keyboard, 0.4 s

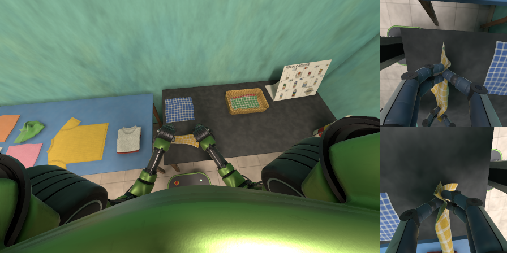R 59 861 327, 0 100 -1, 6 -1 -100, 0, tips 0 -8 143, 12 4 145, -12 4 145. L -124 821 313, 0 100 0, -7 0 100, 0, tips 0 7 142, 12 -7 144, -12 -5 144. Base. Camera 962, 0 90 43, 100 0 0

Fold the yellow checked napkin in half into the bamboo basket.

R> r39 s2 i1 q1 L> a3 r20 s7 q1
